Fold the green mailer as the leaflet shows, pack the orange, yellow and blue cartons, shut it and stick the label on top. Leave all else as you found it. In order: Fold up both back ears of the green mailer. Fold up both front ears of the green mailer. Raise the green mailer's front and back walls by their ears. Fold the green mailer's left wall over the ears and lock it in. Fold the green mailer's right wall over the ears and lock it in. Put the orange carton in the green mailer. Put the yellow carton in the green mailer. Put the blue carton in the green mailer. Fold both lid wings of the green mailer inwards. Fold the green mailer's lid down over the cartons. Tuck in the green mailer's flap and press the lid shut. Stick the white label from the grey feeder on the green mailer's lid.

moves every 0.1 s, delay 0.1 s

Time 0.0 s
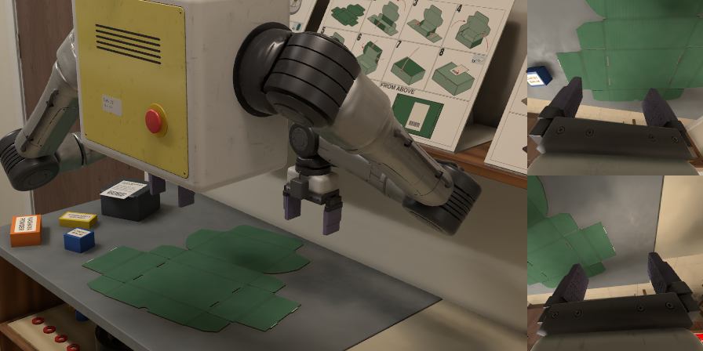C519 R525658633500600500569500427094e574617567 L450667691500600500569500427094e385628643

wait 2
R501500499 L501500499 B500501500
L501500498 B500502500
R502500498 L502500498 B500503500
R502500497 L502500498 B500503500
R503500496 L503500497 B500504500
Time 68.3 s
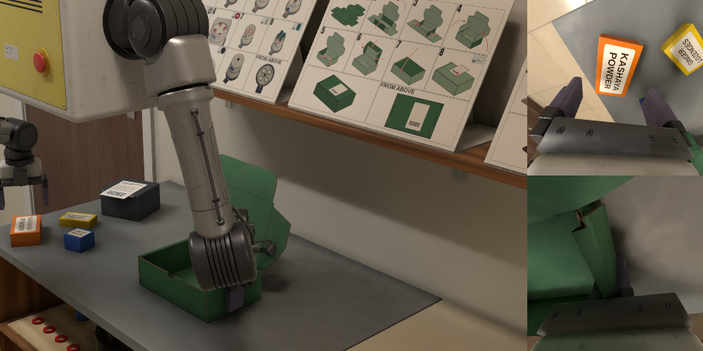C519 R485707637501600501569500427009e485639557 L354688730500600500597500522094e312610668

R499515501
R499515501
R499516501
hold
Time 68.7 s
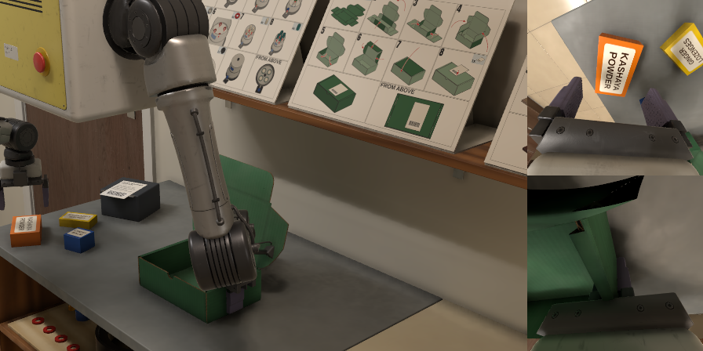C519 R485707637501600501569500427009e485639558 L354688730500600500597500522094e312610668

hold
hold
hold
hold
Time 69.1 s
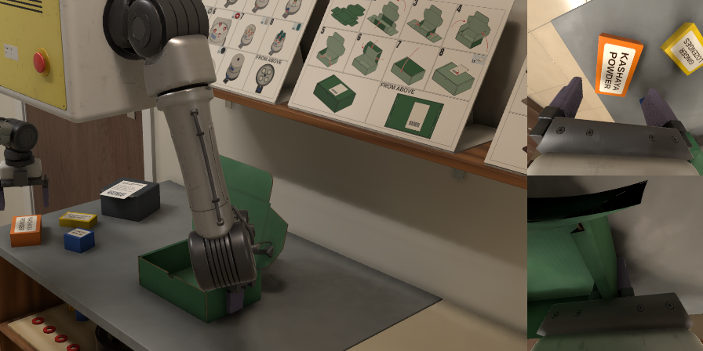C519 R485707637501600501569500427009e484639558 L354688730500600500597500522094e312610668

hold
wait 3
R499515501500500500521
hold
hold
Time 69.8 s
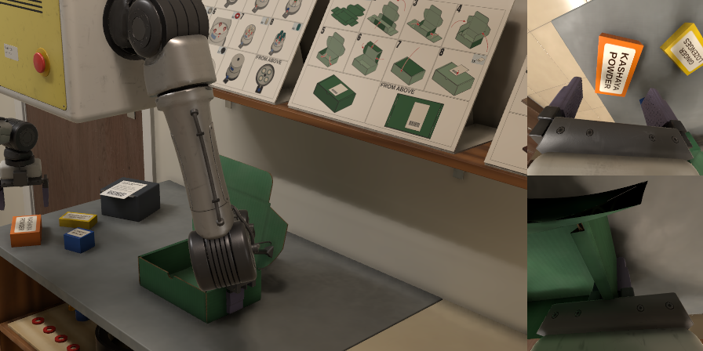C519 R485707637501600501569500427009e485640558 L354688730500600500597500522094e312610668

R499515501501500500500
hold
hold
hold
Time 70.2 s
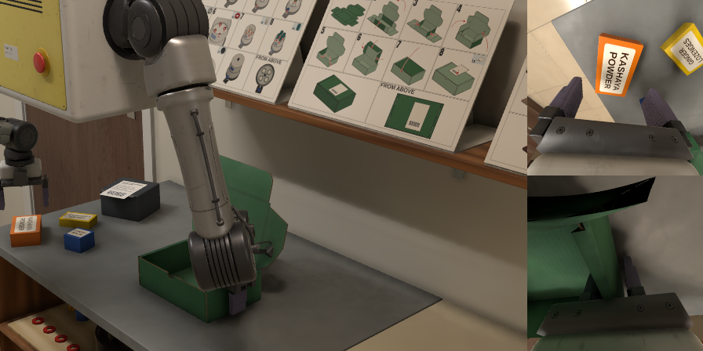C519 R485707637501600502569501428030e484639558 L354688730500600500597500522094e312610668

hold
R499515500
R499509500
R499503500
R499496500
R499491500
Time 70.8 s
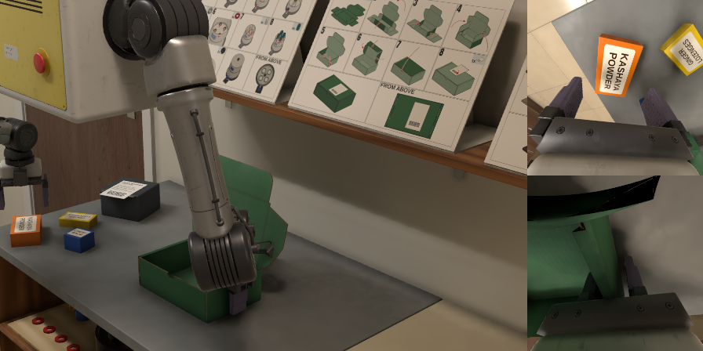C519 R485707637501600502569501428030e485640558 L354688731500600500597500522094e312610668

R500492500
hold
hold
hold
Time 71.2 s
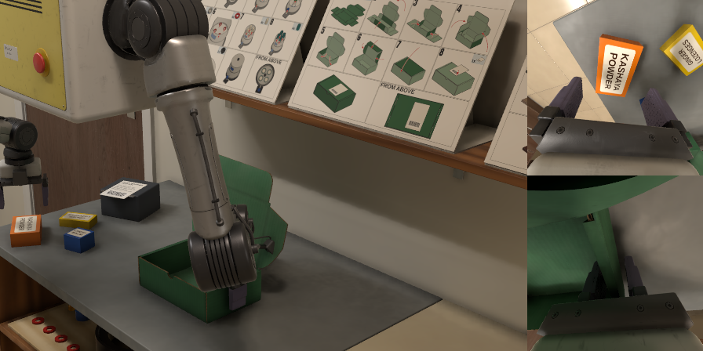C519 R485704637501600501569500427030e485639557 L354687731500600500597500522094e311610668

R499482500 L500507501
R500464499 L500513501
R501453497 L501517500
R502454495500500501500 L501516500
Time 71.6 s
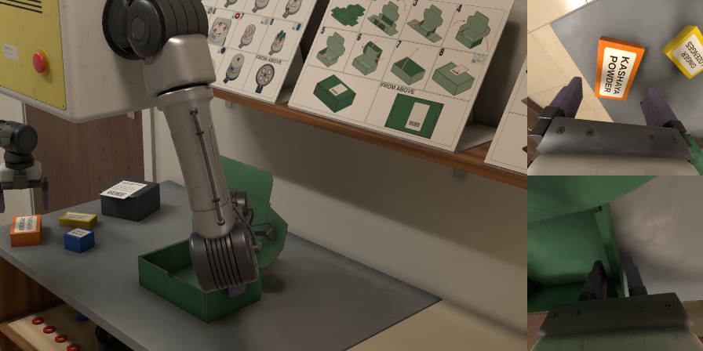C519 R485695637501600502569500427030e486639555 L354691731500600500597500522094e313611668

R506463489505500505500e514490480 L500517501
R511474482510500511470 L500518501
R515482475513500514500 L501519499
R516485473514499514500 L500518499500500500488
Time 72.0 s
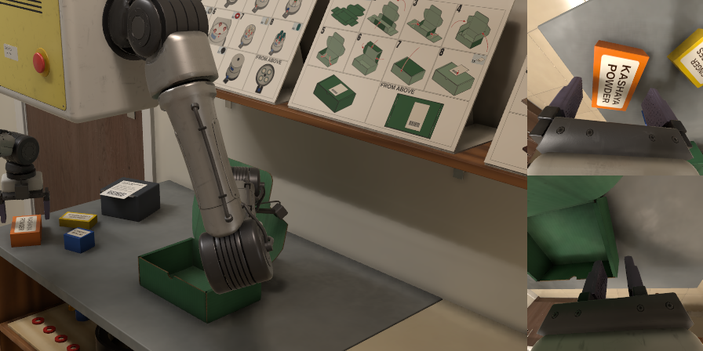C519 R488680632491599511568514428030e491635547 L354698731500600500597500522094e315615669

R516486473514499514500 L499515501
R517485473514500514500 L500512501
R518484473515500514500 L501511500
R517484473515500514500 L500511499
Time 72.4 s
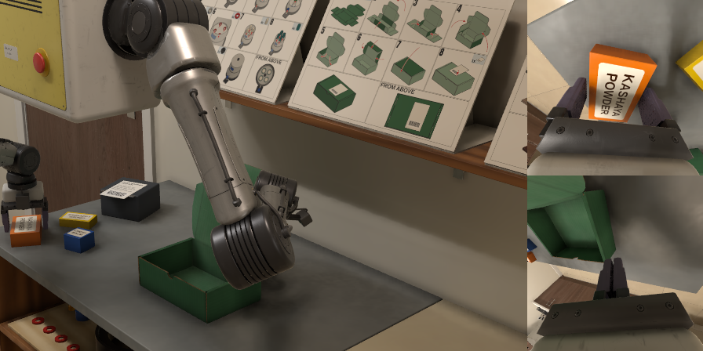C519 R495674620472591530563541434000e497622528 L354704731500600500597500522082e318617670

R516485475514500514500
R514486478512500512500 L500502500
R509492487507500508500 L500500501
R503497495
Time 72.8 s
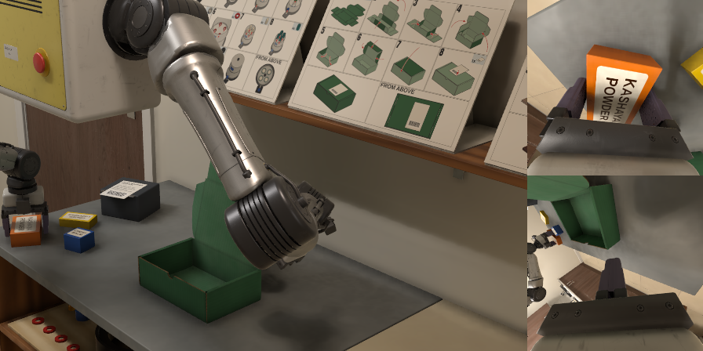C519 R502668610457578546554563444000e503607515 L354706731500600500597500522082e319618670

hold
L500500500500500500460
L500500499500500500460
L500500500500500500460
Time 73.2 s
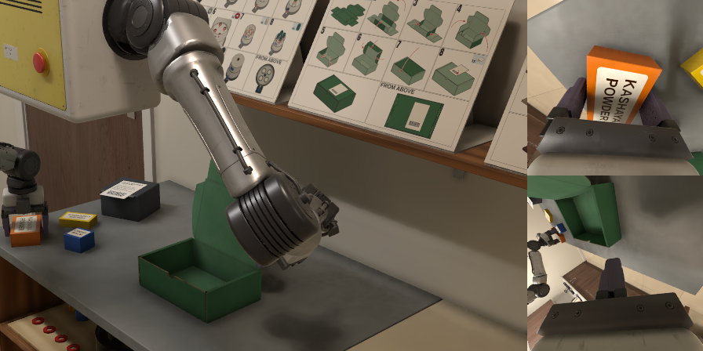C519 R502667610456577546553564444000e504605514 L354706731500600500597500522082e319618670

hold
L500500501500500500460
L500500500500500500460
L500500500500500500490
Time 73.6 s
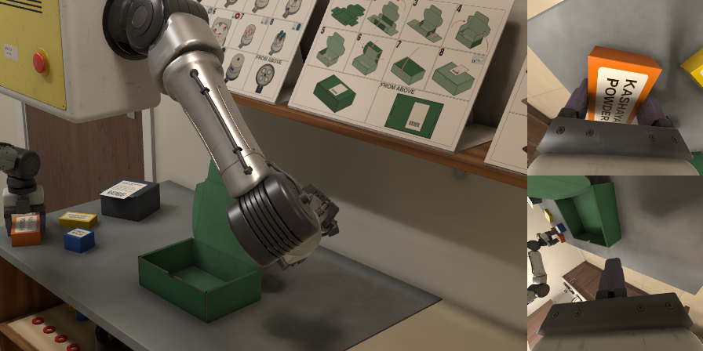C519 R502667610456577546553564444000e504605514 L354706731500600500597500522068e319618670

L500500500500500500490
L500500500500500500490
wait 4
L500484500
L501466499
L504453497
L511453493500501500500
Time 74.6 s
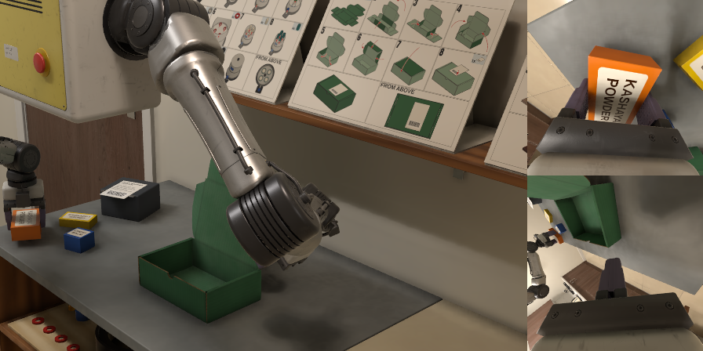C519 R502667610456577546553564444000e504605514 L354699731500600501597500522068e316616669

L525464485500506500500
L537478477499512500500
L545489472499514500500
L547495471500513500500
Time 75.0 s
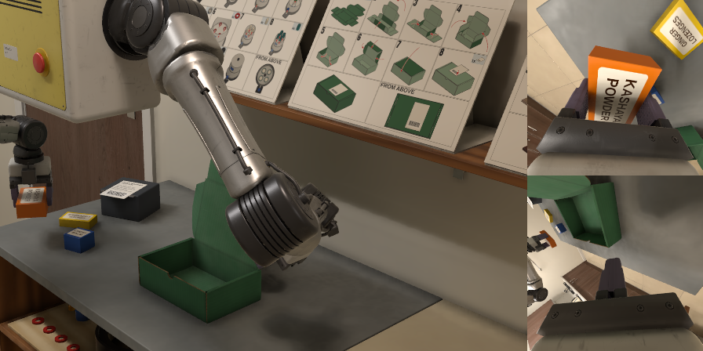C519 R502668610455577546553564444000e504605514 L363684725500600501599500514068e313612667

L547498470500512500500
L547498470500512500500
L546497471499513500500
L546497471499513500500
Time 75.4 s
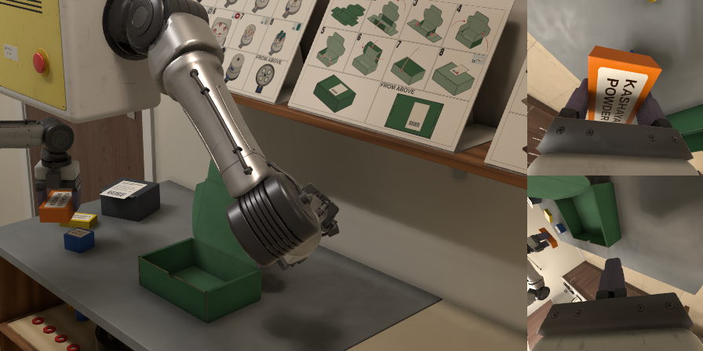C519 R502668610456577546553564444000e504605514 L383683713499600501600501496068e318618667

L546497471500513499500
L547497471500512499500
L547498471500512500500
L547498472500512500500
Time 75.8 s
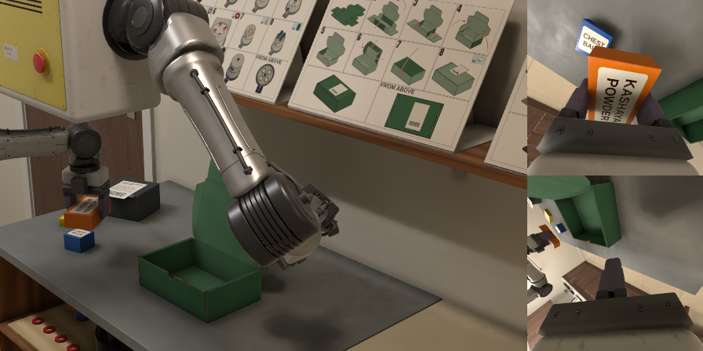C519 R502668610456577546553564444000e504605514 L402682701500600501597500478068e328626668

L546497471499512500500
L546497470499512500500
L546498470500512500500
L546500470500512500500e539516500
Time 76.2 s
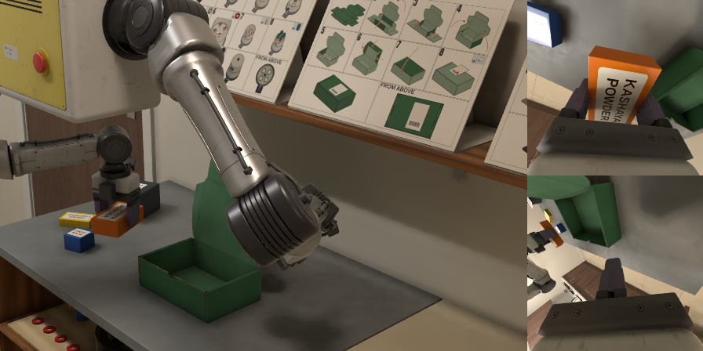C519 R502668610456577546553564444000e504605514 L421681689499600500592501461068e343635667

L545501469500511499500
L544501469499510500500
L544501468499509500500
L545502468500509500500
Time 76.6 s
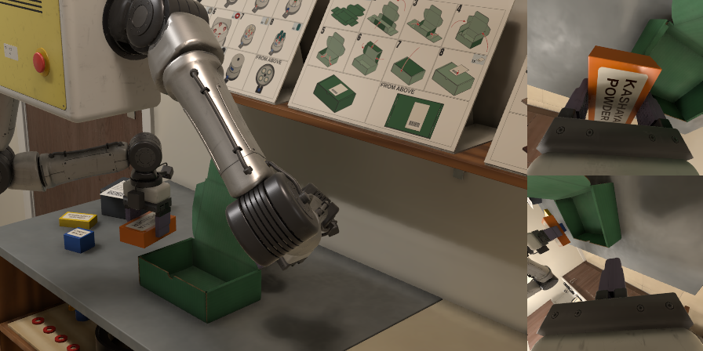C519 R502668610456577546553564444000e504605514 L440681676500600501585501447068e360641666

L544503468500509499500
L544503468500509499500
L543502468500508500500
L543502469500508500500
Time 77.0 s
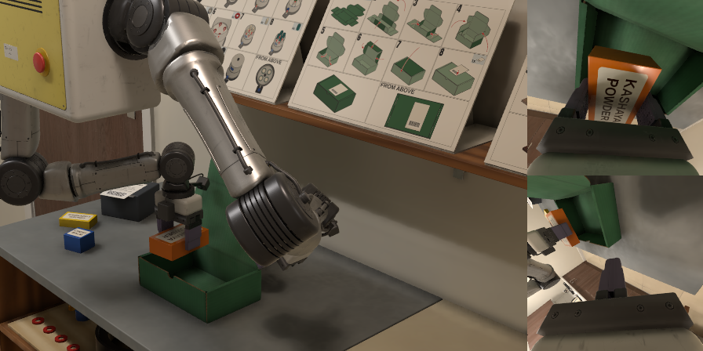C519 R502668610456577546553564444000e504605514 L459682663500600501577500436068e377644661

L536502473499507500500
L528501480499506500500
L515500489
hold
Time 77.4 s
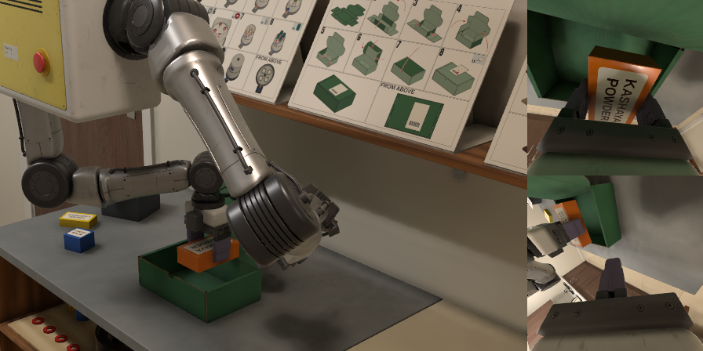C519 R502667610456577546553564444000e504605514 L474683652499600500570501429068e393644657

hold
hold
hold
hold
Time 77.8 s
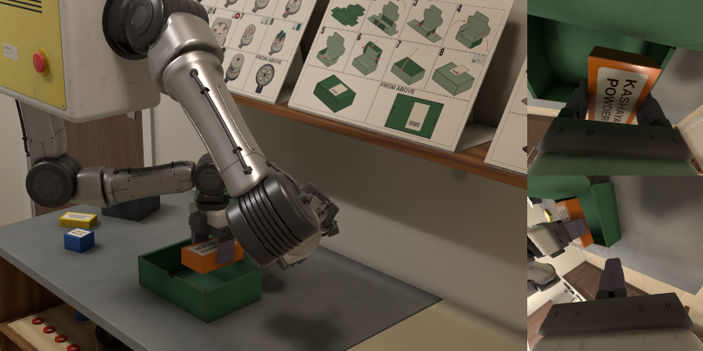C519 R502668610456577546553564444000e504605514 L475683651500600500569500428068e394643657

L499516499e499501504
L499533498
L499542499
R500500500 L500540499500500499500
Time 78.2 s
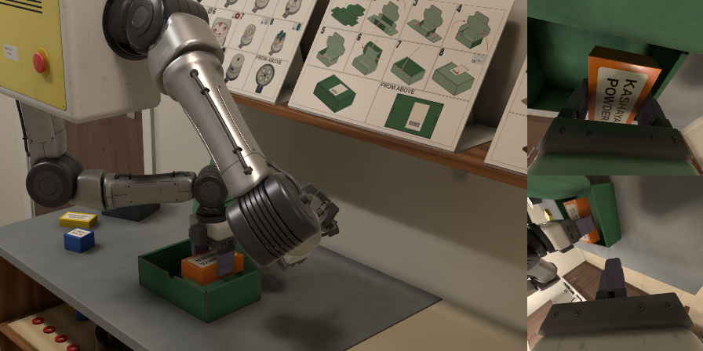C519 R502668610456577546553564444000e504605514 L475692650499600500569501428068e394644658

L500534500
L500525501500500500512
L500513501500500500500
L500504500
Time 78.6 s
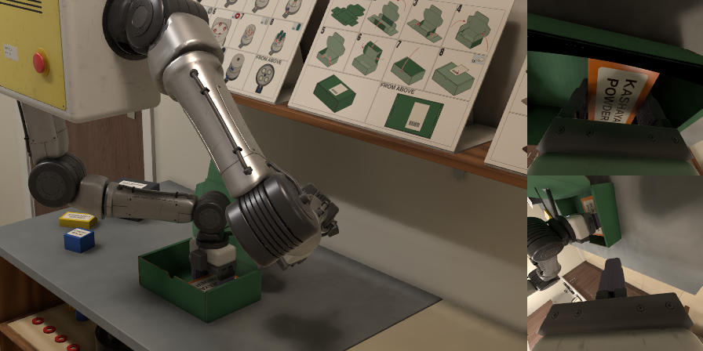C519 R502668610456577546553564444000e504605514 L475705650499600500569501428068e395643658

hold
hold
hold
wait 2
L500482500
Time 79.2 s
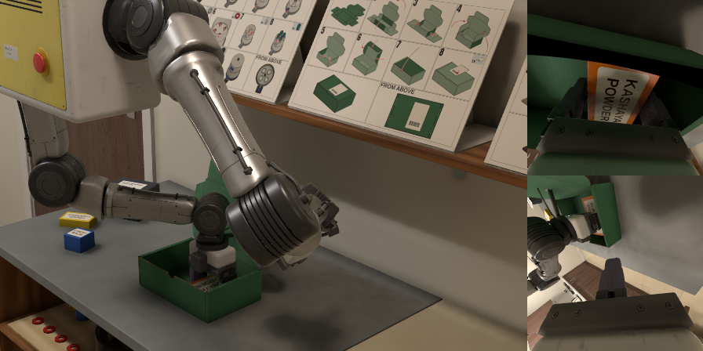C519 R502668610456577546553564444000e504605514 L475705650500600500569500428080e395643658

L500463500500500500493
L499450501
L494450505500501500500e493501505
L481463518500505500500
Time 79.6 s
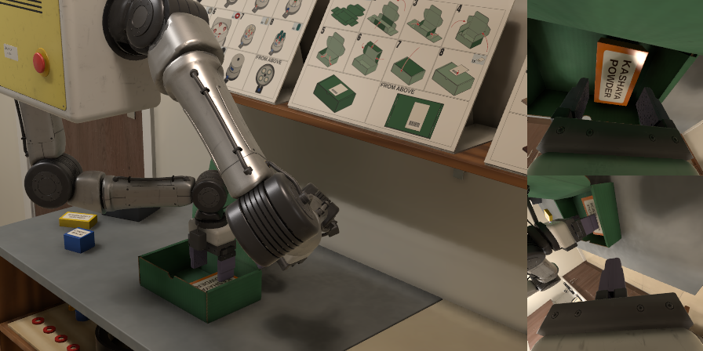C519 R502668610455577546553564444000e504605514 L475690651500600500569500428073e393644657

L467481531500509501500
L457493538500511501500
L456495539500511501500
L457496539500511500500
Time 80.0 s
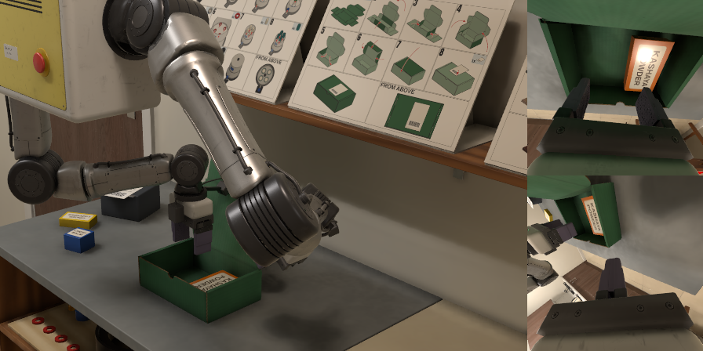C519 R502668610455577546553564444000e504605514 L461682663500600500560500420073e382644666

L458496539500511500500
L457497540500511500500
L458497540500511501500
L459499541500512501500
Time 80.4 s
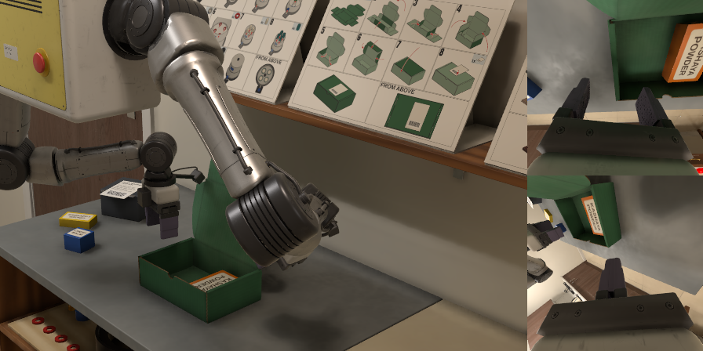C519 R502668610455577546553564444000e504605514 L443681679500600500546500411073e364641680

L461500541500512500500
L462502543501512500500e462472538
L463504543500512500500
L463505545500513500500
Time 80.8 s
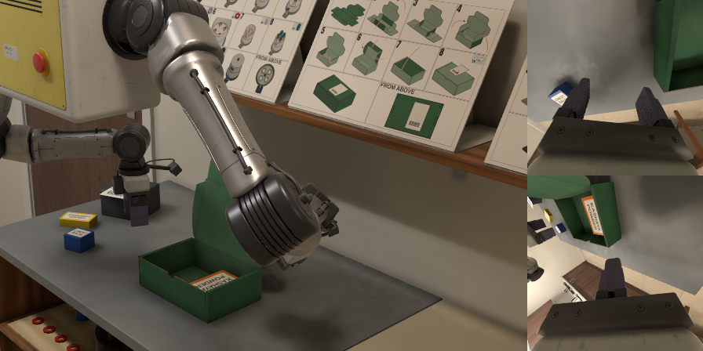C519 R502668610455577546553564444000e504605514 L427681696500600500530500405073e347632694

L463505545500513500500
L463505544500513501500
L464505544500513501500
L464505544500513500500
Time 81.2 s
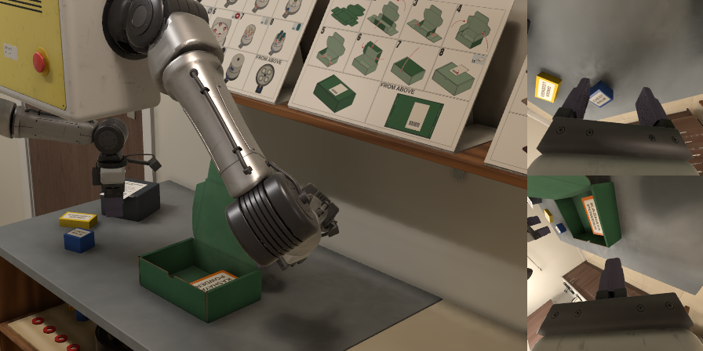C519 R502668610455577546553564444000e504605514 L412683715500600500511500401073e334617708

L463505544500513500500
L463505545500513500500
L464505545500513500500
L465505544501512500500
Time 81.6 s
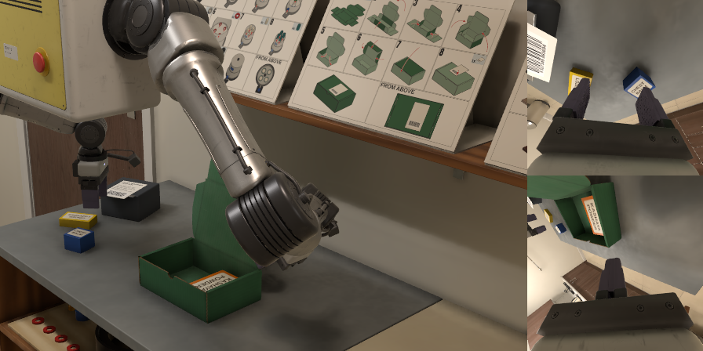C519 R502668610455577546553564444000e504605514 L396685733500600500492500400073e326602718

L466505542501512500500
L471504534500510500500
L479502526500507500500
L489501514500504500500
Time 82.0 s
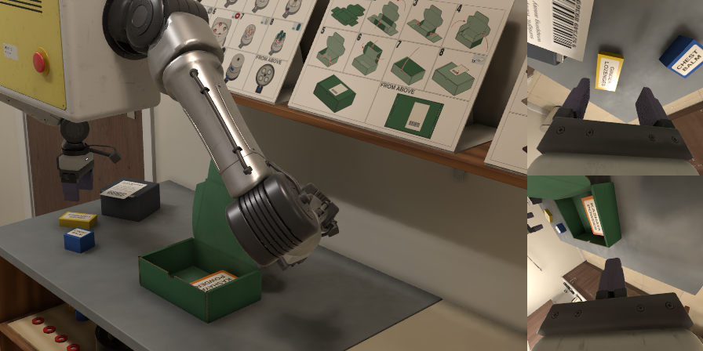C519 R502668610455577546553564444000e504605514 L383687749500600500477500403073e324591724

hold
hold
hold
hold
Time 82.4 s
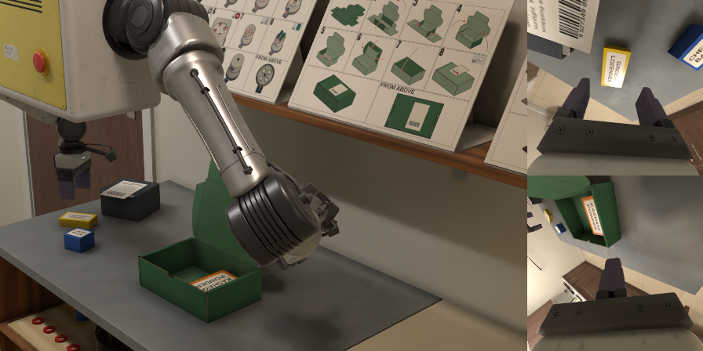C519 R502668610456577546553564444000e504605514 L382687751500600500474500403073e324589726

L501513500500499500500
L502526501500497500500
L502534500
L501534500500499500488
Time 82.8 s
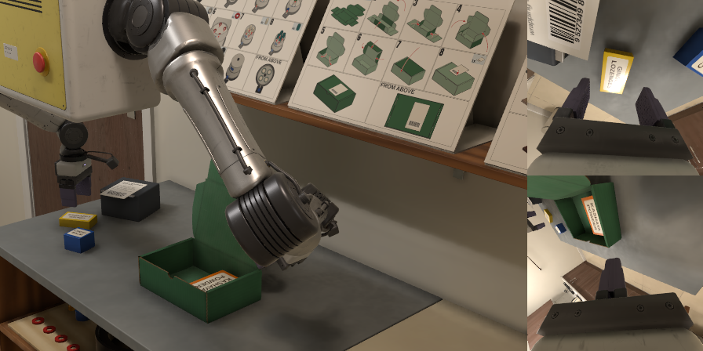C519 R502668610456577546553564444000e504605514 L382694752500600500477500403073e325594724

L500530500
L500524500
L500513500
hold
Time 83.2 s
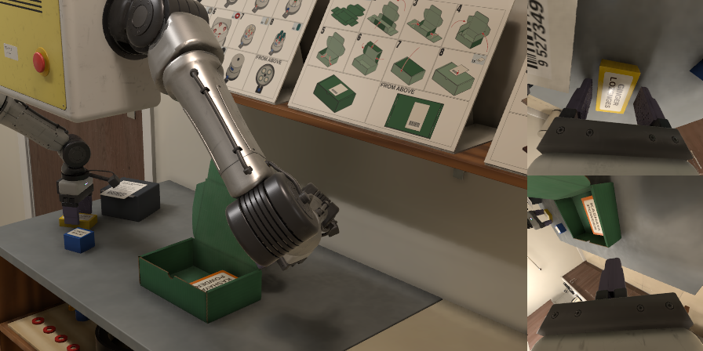C519 R502668610456577546553564444000e504605514 L382706752500600500477500403062e330604720

hold
L500500500500500500460
L500500500500500500460
L500500500500500500460
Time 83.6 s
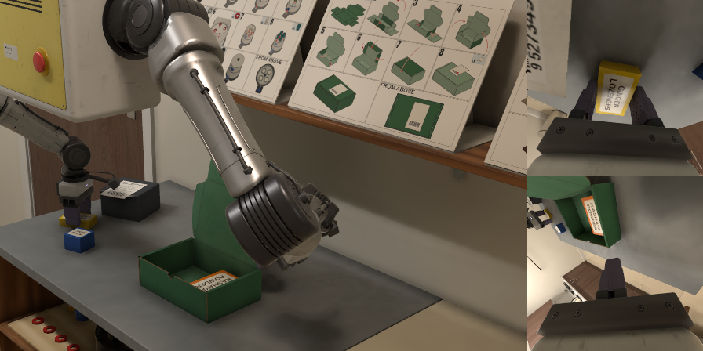C519 R502668610456577546553564444000e504605514 L382706752500600500477500403050e331605720

L500500500500500500490
L500500500500500500490
L500500500500500500490
L500500500500500500490
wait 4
L500483500
L501465499
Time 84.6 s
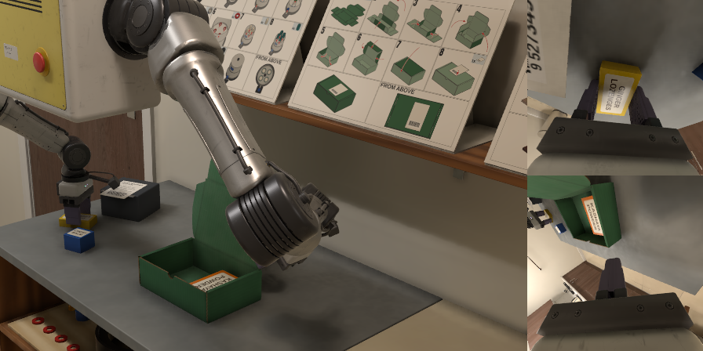C519 R502668610456577546553564444000e504605514 L382706751500600500477500403048e331605720

L504452496e482467511
L510452488500501500500
L520464474500504500500
L530478464500508500500
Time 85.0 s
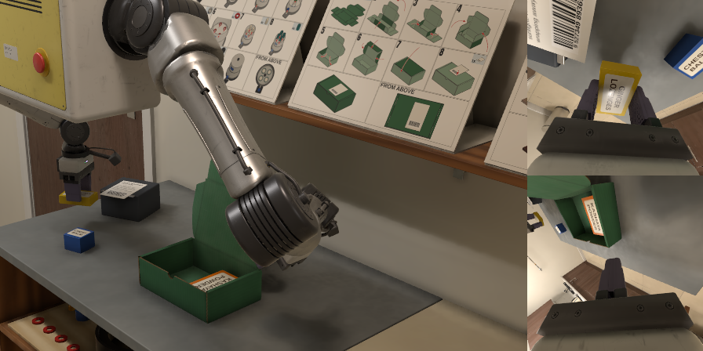C519 R502668610455577546553564444000e504605514 L385687748500600501476501403048e324593724

L535490457499509500500
L537495455499508500500
L536498456500507500500
L536498456500508500500
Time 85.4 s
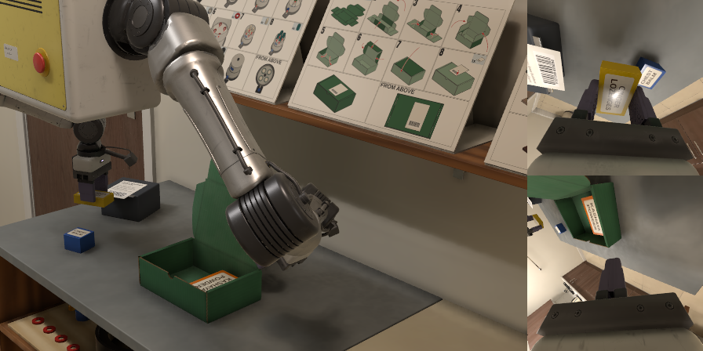C519 R502668610456577546553564444000e504605514 L399683731500600500465500406048e326598722

L536498456500508500500
L536497456500508500500
L536497456499508500500
L536497456499508500500
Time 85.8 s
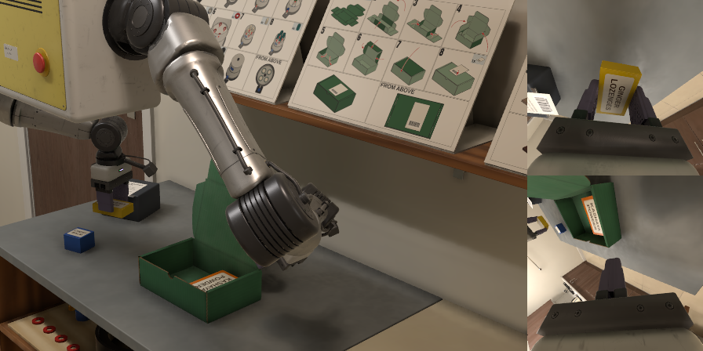C519 R502668610456577546553564444000e504605514 L414682713500600501454501411048e334611717

L536498456500507500500
L536498456500507500500e533532478
L536499456500508500500e535530477
L536500457500508500500e537527477
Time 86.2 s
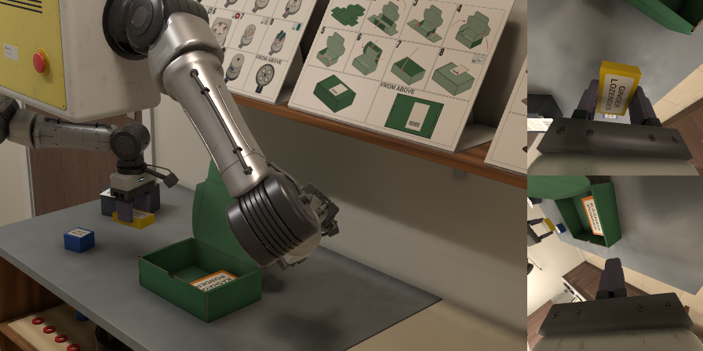C519 R502668610456577546553564444000e504605514 L429681694500600500445500417048e347625709

L536501456500508500500
L535502456500508500500
L535504456500509500500
L534505457499509499500
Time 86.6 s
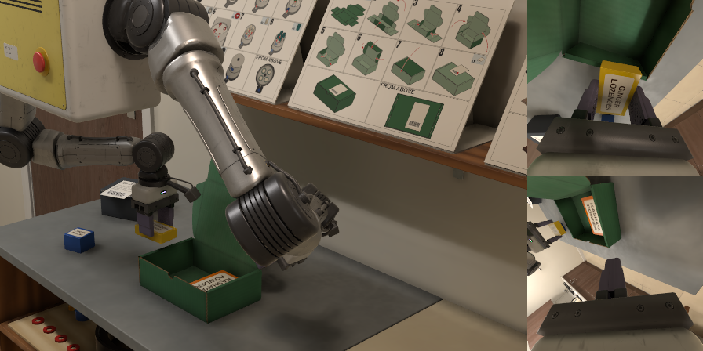C519 R502668610456577546553564444000e504605514 L444681676500600501435500424048e364635700

L531504462499507499500
L524503470500505500500
L513502483500503500500
L504501494
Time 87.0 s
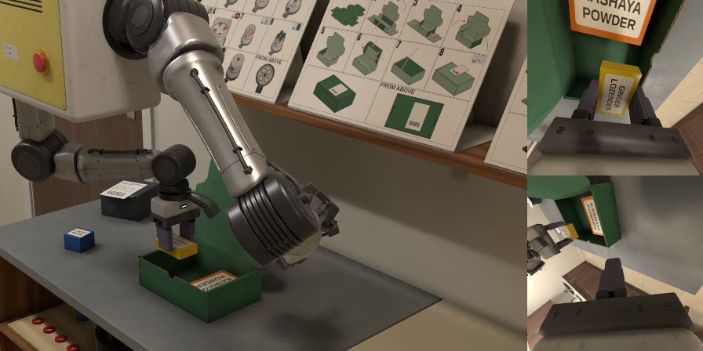C519 R502668610456577546553564444000e504605514 L456683662500600500428500430048e378640691

hold
hold
hold
L500516500
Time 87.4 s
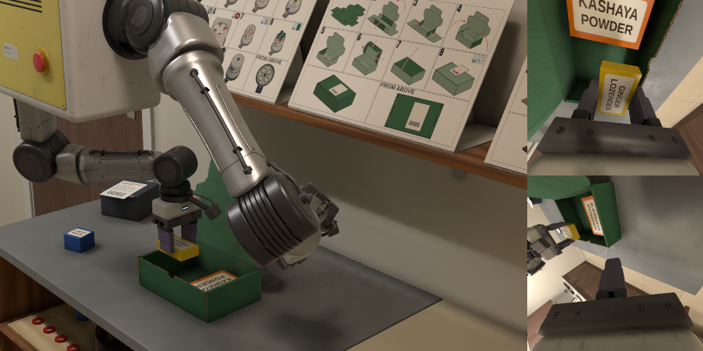C519 R502668610456577546553564444000e504605514 L456683661500600500428500431048e379641690

L499533501
L499542500
L500541500
L500534500
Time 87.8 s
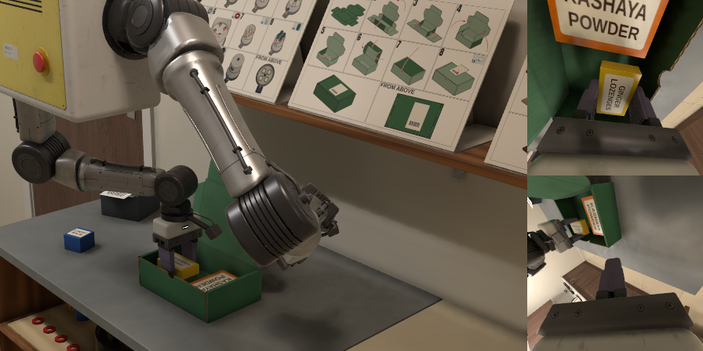C519 R502668610456577546553564444000e504605514 L456696661500600500428500431048e379641689

L500524500500500500511
L500513500
hold
hold
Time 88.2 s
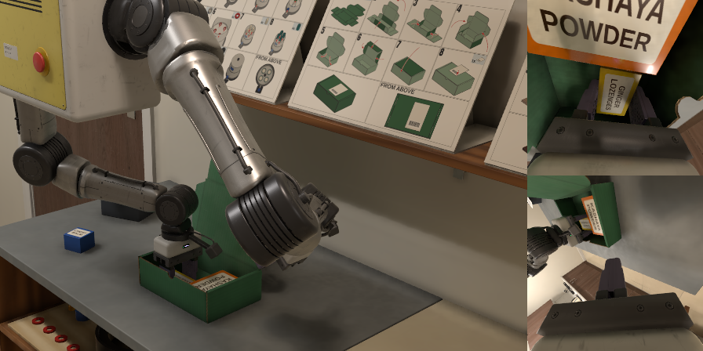C519 R502668610456577546553564444000e504605514 L456705661500600500428500431049e380641687

hold
hold
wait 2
L500483500
L500465500
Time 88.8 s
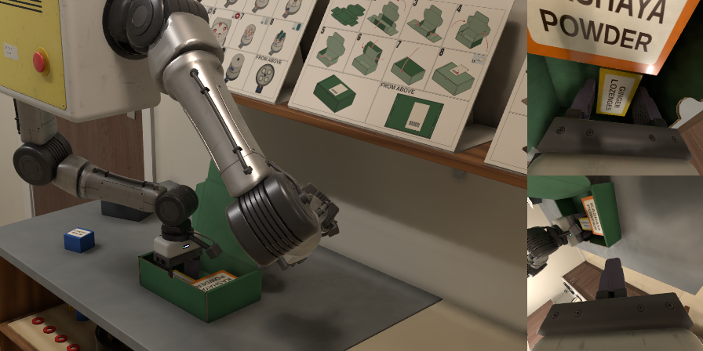C519 R502668610456577546553564444000e504605514 L456705661500600500428500431059e380641687

L499452501
L496451504500500500517
L485462517499498499500
L473477531498496498500
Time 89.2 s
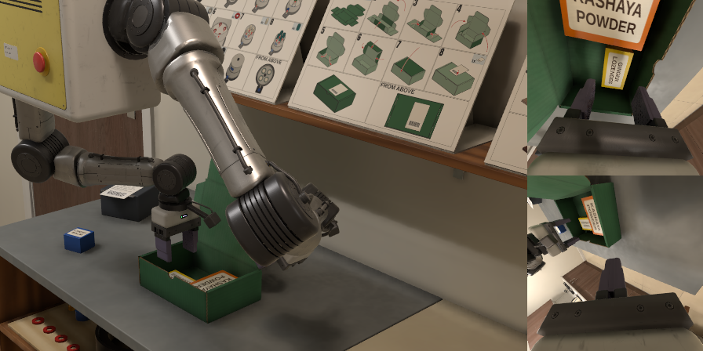C519 R502668610456577546553564444000e504605514 L455686662501600500428500431059e378641690

L464488540498495498500
L463493541498495498500
L462496540498495497500
L461498538498495497500
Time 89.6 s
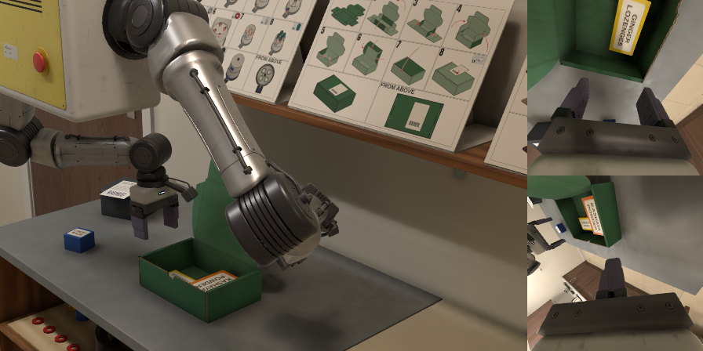C519 R502668610455577546553564444000e504605514 L441681678504600497433501426076e363635701

L458501536498495497500
L457504534498495497500
L457506532497494497500
L456507531497494497500e459462514
